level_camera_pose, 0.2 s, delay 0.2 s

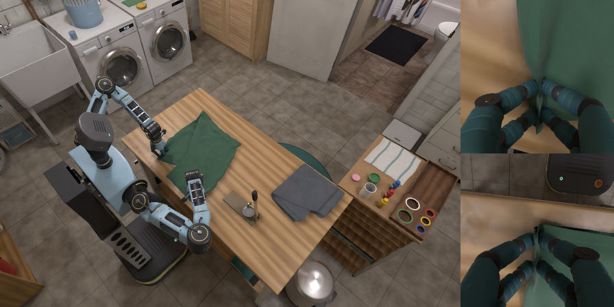R -165 1301 616, -1 100 0, -80 -1 61, 0, tips 19 -8 132, 19 8 133, -19 5 132, -19 -10 133. L -399 1316 910, 0 100 0, 92 0 -38, 0, tips 19 10 131, 19 -5 131, -19 -5 131, -19 10 131. Base. Camera 1334, 0 82 57, 100 -1 0
R459825404499600500420499561000t500500500i500500500m500500500r500500500 L400829478500600500592500462000t500500500i500500500m500500500r500500500 B500500500

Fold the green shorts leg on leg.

Rt500529482i500459469m500461470r500539471 L398821478499600500591501459000t500475486i500534474m500534475r500464475
